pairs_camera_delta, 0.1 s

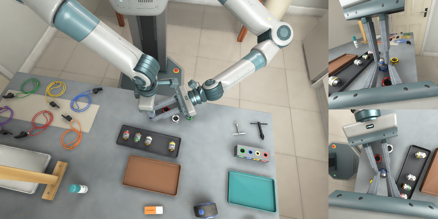R -51 7 728, 2 44 90, -9 89 -44, 23. L -43 19 756, -91 37 19, -27 -87 42, 34. Camera 703, -1 -44 -90

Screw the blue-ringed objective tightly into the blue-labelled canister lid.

R: position x=+0 y=+0 z=+0 rotation rx=-0.6 ry=-5.2 rz=-10.3 grip=+15 | L: position x=+0 y=+0 z=+0 rotation rx=+0.0 ry=+0.1 rz=+0.0 grip=-4
